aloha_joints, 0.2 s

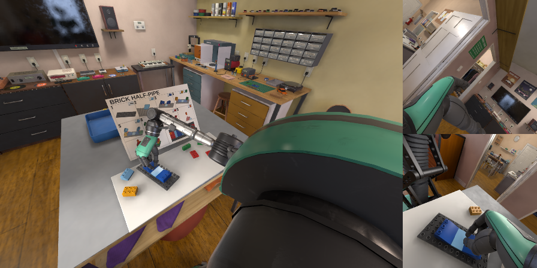R joints 44 35 -28 65 81 -101 -81, 478 -264 50, -17 -3 -98, -10 100 -1, 0, tips 16 38 124, 17 55 125, 7 42 70, -10 40 62, -21 40 55. L joints -24 12 81 143 95 -53 50, 281 449 426, 84 -54 -2, -53 -82 -22, 96, tips 15 12 123, 21 -106 124, 4 -106 125, -13 -107 122, -28 -104 102. Torso joints 324. Base. Head -51 36. Camera 77 -68 553, 48 -63 -62, -78 -63 4
[-0.410, 0.207, 1.407, 2.501, 1.656, -0.925, 0.879, 1.00, 0.015, 0.012, 0.123, 0.021, -0.106, 0.124, 0.004, -0.106, 0.125, -0.013, -0.107, 0.122, -0.028, -0.104, 0.102, 0.769, 0.606, -0.491, 1.128, 1.412, -1.766, -1.410, 0.00, 0.016, 0.038, 0.124, 0.017, 0.055, 0.125, 0.007, 0.042, 0.070, -0.010, 0.040, 0.062, -0.021, 0.040, 0.055, 0.324, 0.000, 0.000, 0.000, -0.891, 0.635]

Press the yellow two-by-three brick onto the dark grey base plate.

[-0.410, 0.205, 1.405, 2.500, 1.656, -0.925, 0.877, 1.00, 0.015, 0.012, 0.123, 0.021, -0.106, 0.124, 0.004, -0.106, 0.125, -0.013, -0.107, 0.122, -0.028, -0.104, 0.102, 0.758, 0.602, -0.472, 1.167, 1.418, -1.757, -1.283, 0.23, 0.015, 0.018, 0.125, 0.015, 0.074, 0.126, 0.006, 0.043, 0.074, -0.010, 0.040, 0.066, -0.021, 0.039, 0.058, 0.324, 0.000, 0.000, 0.000, -0.890, 0.635]
